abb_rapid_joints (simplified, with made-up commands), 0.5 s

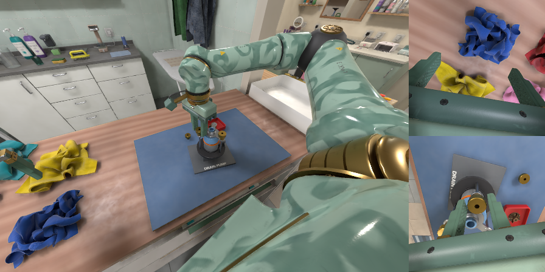R joints 122 58 -113 120 -110 99 -65, 416 -263 180, 0 0 -100, 100 6 0, 34. L joints 108 41 -95 91 135 -113 87, 525 222 206, 0 0 -100, 0 100 0, 110. Torso joints 325. Base. Head -40 46. Camera 133 -51 512, 54 -44 -72, -64 -77 0
T_ROB_R: MoveAbsJ [121.8,58.0,-112.6,119.8,-110.1,99.3,-65.3], v10, fine, tool0;
T_ROB_R: g_MoveTo 34.4;
T_ROB_L: MoveAbsJ [108.2,40.8,-94.7,91.0,135.1,-112.6,86.9], v10, fine, tool0;
T_ROB_L: g_MoveTo 110.0;
Set_torso [325.0];
Set_base [0.0,0.0,0.0];
Set_head [-39.6,45.8];

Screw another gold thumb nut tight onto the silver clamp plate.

T_ROB_R: MoveAbsJ [126.6,57.0,-118.0,120.0,-107.1,95.8,-115.9], v50, fine, tool0;
T_ROB_L: MoveAbsJ [108.6,40.9,-94.7,91.1,135.4,-112.9,87.1], v10, fine, tool0;
Set_torso [322.9];
